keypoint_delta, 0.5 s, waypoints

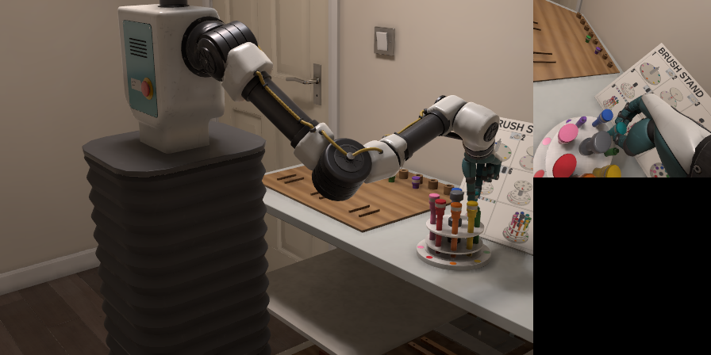R 452 550 1466, 2 100 4, 42 -4 91, 14, tips 14 32 124, 23 60 125, 7 61 125, -10 43 56, -22 42 51. Base. Camera 691, -1 32 95, 100 3 0

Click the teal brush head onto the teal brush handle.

R500500501497500492503500504t500495500i500505500m500505500r500500500l500500500 B500500500
